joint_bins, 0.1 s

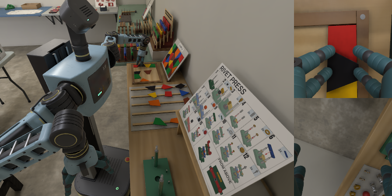R joints 110 113 -81 136 -74 115 164, 249 -402 229, 0 0 -100, 73 68 0, 112, tips 19 -66 131, 19 66 131, -19 66 131, -19 -66 131. L joints 98 119 -109 72 -97 90 61, 99 708 34, -23 -7 -97, -28 96 0, 23, tips 18 21 131, 19 -18 130, -19 -24 131, -19 24 131. Torso joints 673. Base. Camera 486 -607 747, -18 75 -63, 97 23 0

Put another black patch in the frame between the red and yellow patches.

128 128 128 128 128 128 128 255 128 128 128 128 128 128 128 128 128 128 128 128 128 128 127 129 128 127 129 51 128 128 128 128 128 128 128 128 128 128 128 128 128 128 128 128
